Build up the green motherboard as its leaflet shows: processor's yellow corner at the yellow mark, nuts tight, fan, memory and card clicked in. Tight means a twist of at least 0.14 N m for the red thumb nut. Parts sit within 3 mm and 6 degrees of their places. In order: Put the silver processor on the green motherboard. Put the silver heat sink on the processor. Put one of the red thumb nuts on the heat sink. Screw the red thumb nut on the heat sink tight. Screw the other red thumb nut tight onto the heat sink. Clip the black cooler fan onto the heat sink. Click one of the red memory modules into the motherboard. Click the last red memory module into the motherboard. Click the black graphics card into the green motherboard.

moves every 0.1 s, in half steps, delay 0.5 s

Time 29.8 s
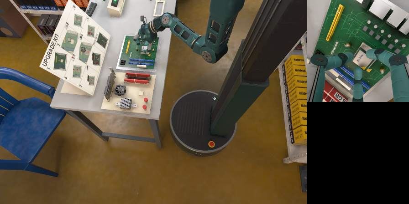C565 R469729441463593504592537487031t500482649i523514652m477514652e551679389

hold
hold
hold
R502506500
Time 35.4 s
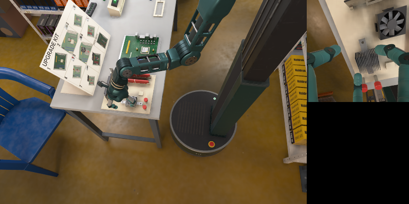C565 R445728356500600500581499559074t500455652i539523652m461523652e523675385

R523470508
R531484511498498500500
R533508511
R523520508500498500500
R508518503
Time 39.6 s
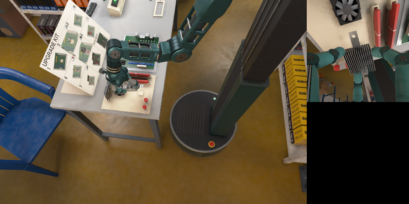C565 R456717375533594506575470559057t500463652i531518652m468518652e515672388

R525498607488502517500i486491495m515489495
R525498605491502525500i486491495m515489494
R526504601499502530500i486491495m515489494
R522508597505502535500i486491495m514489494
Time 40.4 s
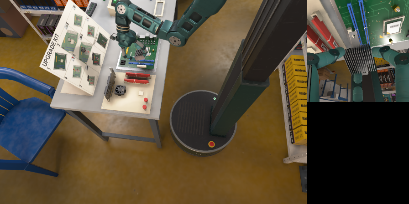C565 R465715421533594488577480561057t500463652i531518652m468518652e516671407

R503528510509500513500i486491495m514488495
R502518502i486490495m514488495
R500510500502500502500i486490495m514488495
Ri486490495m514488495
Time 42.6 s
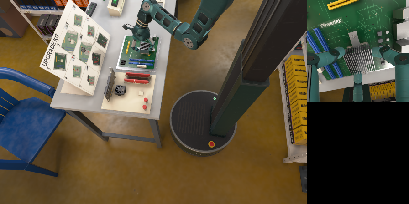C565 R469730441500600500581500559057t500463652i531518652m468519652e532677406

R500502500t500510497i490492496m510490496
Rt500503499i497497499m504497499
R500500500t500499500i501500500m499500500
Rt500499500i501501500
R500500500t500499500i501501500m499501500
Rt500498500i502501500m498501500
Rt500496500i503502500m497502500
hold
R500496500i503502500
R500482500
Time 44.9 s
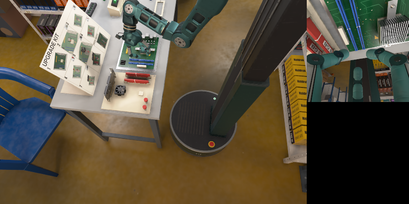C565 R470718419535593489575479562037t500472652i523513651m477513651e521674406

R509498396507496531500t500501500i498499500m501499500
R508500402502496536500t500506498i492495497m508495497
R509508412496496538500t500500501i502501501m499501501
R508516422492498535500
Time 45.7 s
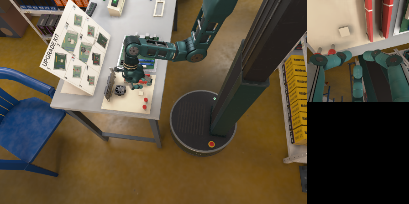C565 R472718373525596507573476564022t500479651i516509651m483510651e533678390

R500510500
hold
R500502500
hold
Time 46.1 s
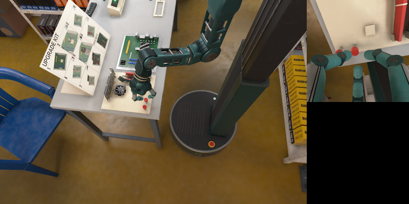C565 R473722360503600502575496566029t500477653i520512653m480511653e545679391

hold
hold
R500512502
R500524502t500504500i497498500m503498500
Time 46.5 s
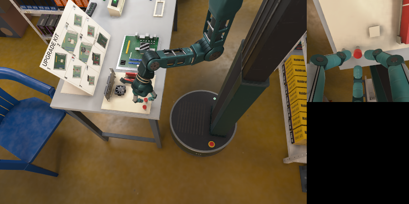C565 R473725359500600500575500566030t500477653i520512653m480512653e548679392

R500528500t500506500i495497500m505497500
R500520500t500506500i495497500
R500512500t500506500i495497500m505497500
Rt500506500i495497500m505497500
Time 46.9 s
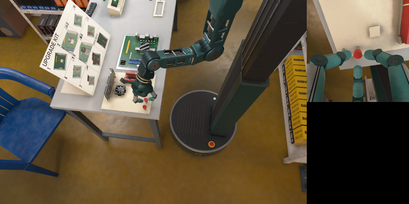C565 R473725359500600500575500566030t500477653i520512653m480512653e548679392

R500502500t500501499i498499499m501499499
Rt500506497i492495496m508496496
Rt500511494i486492491m514492491
Rt500515493i482489489m518490489
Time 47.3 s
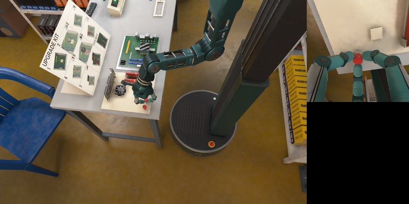C565 R473730360500600500575500566019t500483653i516509653m484509653e548679392

hold
R500498500t500514493
R500488500
R500476500
R500474500
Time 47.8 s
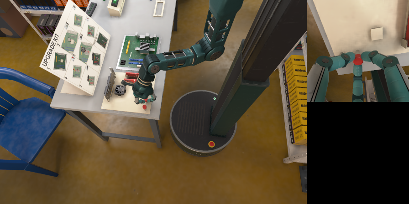C565 R473731359500600500575500566015t500485652i514508653m486508652e548679392

R500478500
R500486500
R500494500
hold
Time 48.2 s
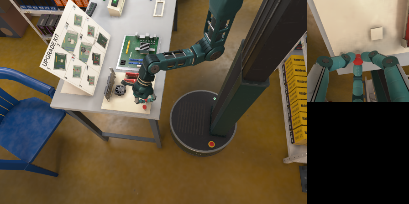C565 R473730359500600500575500566014t500486652i513508652m486508652e548679392

hold
R498482504503504492500
R497462512506506484500
R491452529509508475500
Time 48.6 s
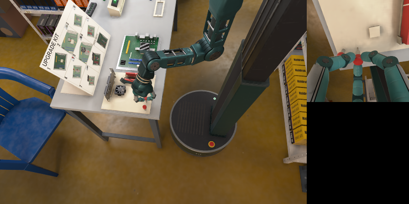C565 R473725359500600500575500566014t500486652i513508652m486508652e548679392

R487452551511510467500
R481458572510510465500
R479470588506510462500
R480480600500510464500
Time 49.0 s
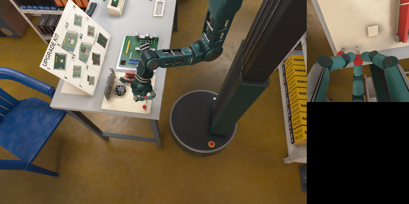C565 R473723360504600501576496565014t500486652i513508652m486508652e546679392

R479488608493510469500
R479494610488506479500
R478498612483502486500
R481498611482498496500
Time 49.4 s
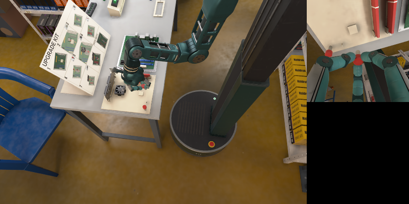C565 R471713372526596506577475558014t500486652i513508652m486508652e532678389

R483498611483496508500
R483500609486492519500
R483500605489488527500
R486502597495484534500
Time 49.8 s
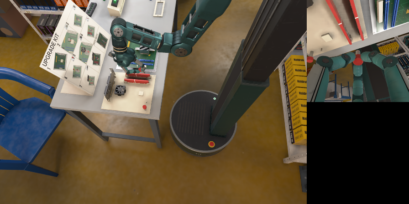C565 R467711395545589498574464556014t500486652i513508652m486508652e517673395

R489508589501482534500
R488516577507482533500
R489524565509484533500
R493534550511484529500
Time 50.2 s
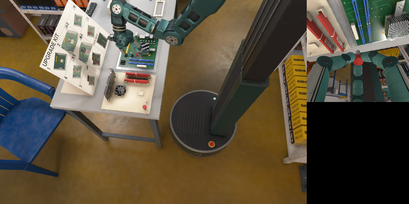C565 R463711418539591488574477563014t500486652i513508652m486508652e512670407

R497538534513486525500
R500532516510490517500
R501520506505494509500
R500512500
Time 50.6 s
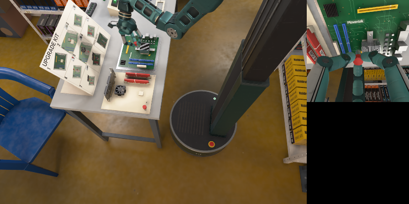C565 R459714436516598493569494572014t500486652i513508652m486508652e514669415

hold
hold
hold
hold
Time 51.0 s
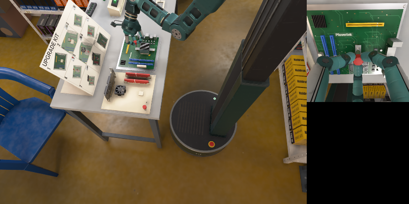C565 R458720443500600500563499578014t500486652i513508652m486508652e520671415

R500506500502502502500
R500510502
R500512500500500502500
R500510500
R500506500
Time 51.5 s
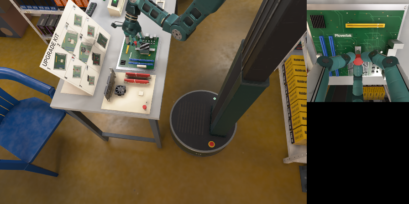C565 R458722443500600501562499578014t500486652i513508652m486508652e520671415

hold
hold
R500502502500536500500t500507497i491495496m509495496
R500502502498570498500t500501500i499500500m501500500
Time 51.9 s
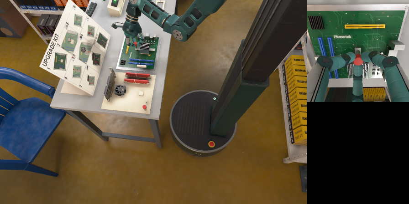C565 R458724443499600501563500578014t500486652i513508652m486508652e521672414

R500500502498584500500t500501500
R500502500498586500500
R500502500500586500500
R500502500500586500500t500501499i499499499m501499499
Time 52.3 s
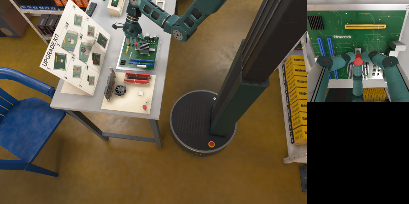C565 R458724443499600501565500576014t500485652i513508652m486508652e521672414

R502502500502586502500t500496499i503502499m497502499
R500502500502572502500i504502499
R500502498500506500500t500496499m497502499
R500502500500432498500t500498500m499500500
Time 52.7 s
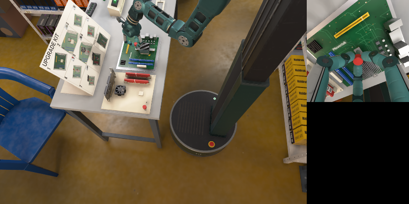C565 R458724443500600500597500525016t500484653i514508653m485509653e526675409

R500502502500396500500
R498500502500388502500i500500501
R498498500500386500500m500500501
R498498500500386500500t500502500i499499500m501499500
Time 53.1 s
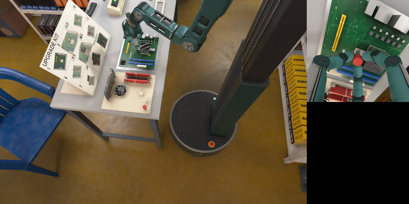C565 R458724443499600500596501473022t500481652i517510652m483510652e531677403

R500498500500388500500t500504500i495497500m503498500
R500498500498404500500t500504500m504498500
R498500500498480498500t500504500m504498500
R500500500498562498500t500503499i496498498m503498499
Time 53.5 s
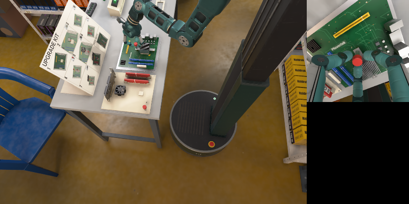C565 R458725443500600501589500545025t500479652i518510652m482510652e527675409

R502500500500604500500t500506497i492496495m508495495
R502500500500612502500t500509495i489493493m512493493
R500498498500612502500
R500498498500614500500t500506497i493496496m508495496
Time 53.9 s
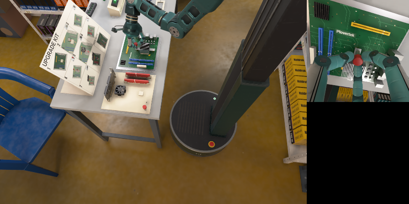C565 R458724443499600500538500592018t500482652i515508653m485509652e517670417

R500498498500614500500t500502499i498499499m502499499
R498498498502596502500t500499500i501500500m499500500
R498498500502520502500t500498500i501501500m499501500
R500498500502440500500t500498500i501501500m498501500
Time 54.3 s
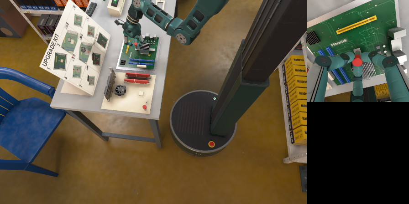C565 R458725443500600500590500543015t500484652i513507652m486508652e524674411

R500500502502398500500t500498500
R500500502500388500500
R498500502500386500500
R498500500500386500500t500502500i498499500m501499500
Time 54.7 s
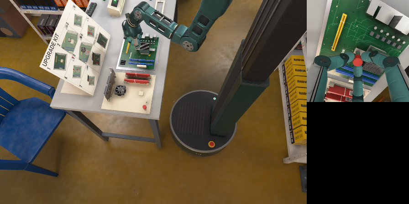C565 R458725443500600500597500474018t500483652i515508652m485509652e530677404

R500500500500388500500t500504501m503498501
R500498500500404500500
R500498500498480500500t500501499i497498499m502499499
R500500500498562498500t500504497i492495496m506496496
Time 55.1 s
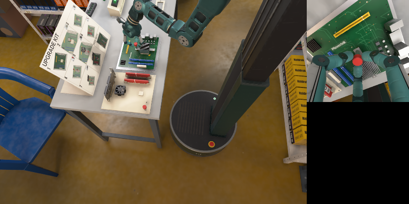C565 R459725443500600500589500545021t500481652i515509652m483510652e527675409

R502500500500604500500t500506496i490495495m509495494
R502498498500612500500i491495495m510495495
R500498498500614500500t500507496i490495494m510494494
R500498498500614502500t500505497i493496496m507496496
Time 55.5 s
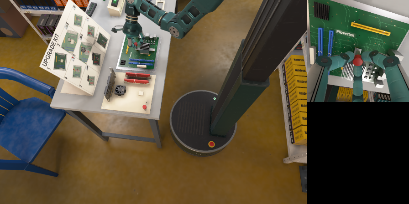C565 R458724443499600501538500592018t500483653i515508653m485509653e517670417

R500498498502614502500t500502500i498499499m502499499
R498496498502598502500t500499500i501500500m499500500
R498498498502522502500t500499500i501501500m499501500
R498498500502440500500t500498500i501501500m499501500
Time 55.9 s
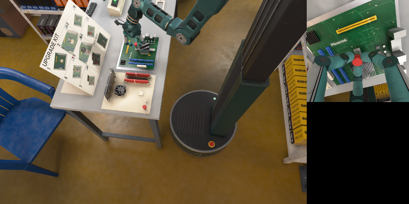C565 R459725443501600500590499544015t500483652i513507652m486508652e524674411

R500500502502398500500t500499500
R498500502500388500500
R498500502500388500500t500501500
R498498502500386500500t500501501i498499501m501499501
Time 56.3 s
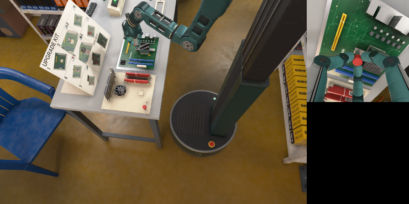C565 R459725443500600500597500475018t500482652i514508652m485509652e530677404

R500500502500388500500t500503501i501500501m503498501
R500498500498404500500t500501500i498499499m502499499
R500500500498480500500t500505497i493496496m506496496
R498500502500562500500t500508496i488493494m510494494
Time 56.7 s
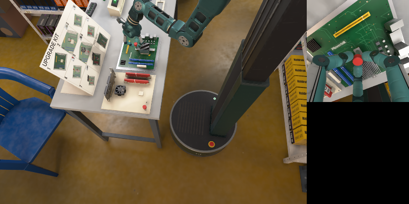C565 R458725443500600501589500545020t500481652i515509652m484509652e527675409

R500500500500604500500t500508496i488493494m512493494
R500498500500612500500t500507497i491495496m510494495
R500498500500614500500t500508497i490494495m511493494
R500498500500614500500t500506498i492495496m508495496
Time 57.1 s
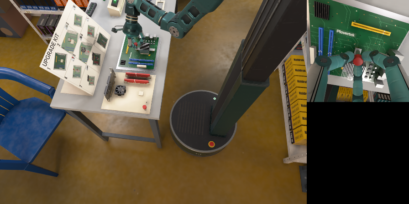C565 R458724443499600500538500592018t500483652i515509652m485509652e517669417

R500498500502612502500t500502499i497498499m503498499
R500498500502596502500t500499500i501500500m499500500
R500498498502520502500t500498500i501501500
R500500498500438500500i501501499m499501499
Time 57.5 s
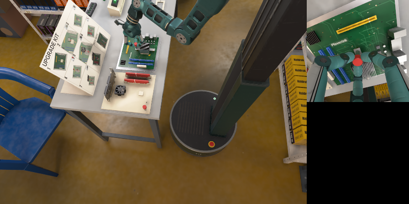C565 R458725443500600500590500543015t500484651i513508652m486508652e524674411

R500502502500396498500i500500499
R498502502500388500500
R498500500500388500500
R500498500500386500500t500502501i499500501m501500501
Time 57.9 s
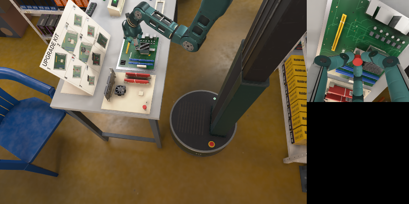C565 R458724443500600500597500474018t500483652i514508652m485509652e530677404

R500498500498388500500t500503501i498499501m502499501
R500500500498404500500t500501500m503498501
R498500500498480500500t500503498i497498498m503498498
R500500500500562500500t500506496i492496495m507496495
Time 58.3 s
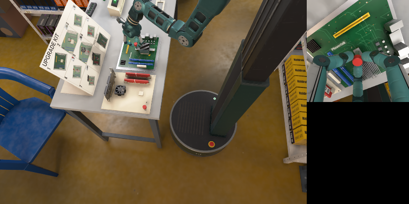C565 R458725443500600501589500545019t500482652i515509652m484509651e527675409

R502500500500604500500t500508496i491495494m509495494
R502498498500612500500t500508496i491495495m510494494
R500498498500614500500
R500498498500614502500t500506497i493496496m507496496
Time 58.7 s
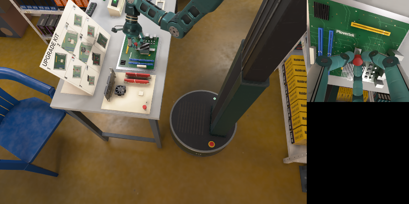C565 R458725443499600500539500592018t500483653i514508653m485509653e517669417

R500496498500612502500t500502499i498499499m502499499
R500496498502604502500t500499500i501500500m499500500
R498496500502566502500t500499500i501501500m499501500
R498498500t500499500
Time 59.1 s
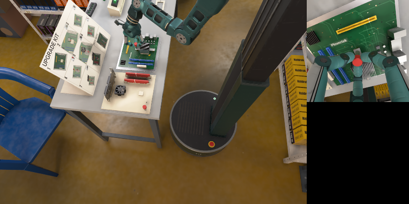C565 R458725443500600500590499543015t500484652i513507651m486508651e524674411

R498500500502504500500
hold
hold
R502500500500456498500
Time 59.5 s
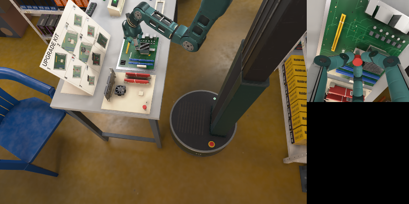C565 R459725443500600500595500469018t500483652i514508652m485509651e530677403

R502502500498410498500
R500502502498390498500
R500500502500388500500
R500498502500386502500
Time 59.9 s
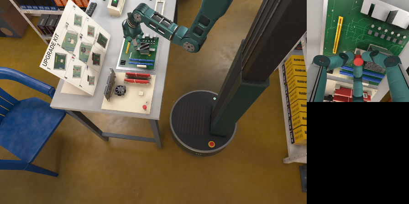C565 R458725443499600500593501464019t500482652i515509652m484509651e531677403

R500498500498386500500t500499501i499500501m500500501
R500500500498388500500i498499501m502499501
R498500500498404500500
R498500500500480500500t500503498i497498498m503498498
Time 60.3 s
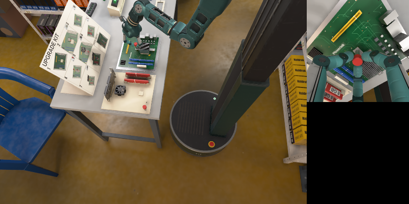C565 R459725443501600500597499526019t500482652i515509652m484509651e528676407

R500500500500562500500t500507497i492495495m506496496
R502500500500604500500t500510496i489494493m510494494
R502498498500612500500t500508497i491495495m509495495
R502498498500614500500i491495495m510494495
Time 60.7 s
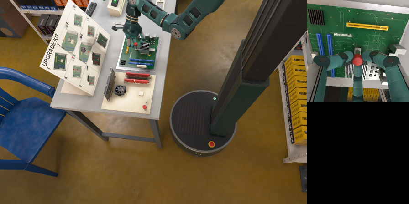C565 R459725443500600500547500588019t500481653i515509653m485509652e519671416

R500498498500614500500t500506497i493496496m507496496
R500498498502614500500t500502499i498499499m502499499
R500496498504596502500t500499500i501500500m499500500
R500498498502520502500t500499500i501501500m499501500
